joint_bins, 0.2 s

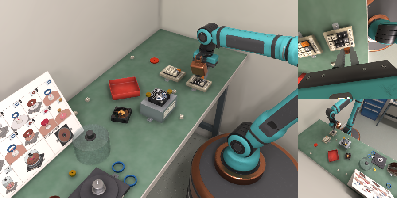R joints 3 -30 132 1 79 -102, 348 -11 887, 0 1 -100, -99 -17 0, 16. Base. Camera -305 1113 1817, 51 -57 -65, -75 -67 -1

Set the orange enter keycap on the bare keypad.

141 131 132 128 121 115 25 128 128 128
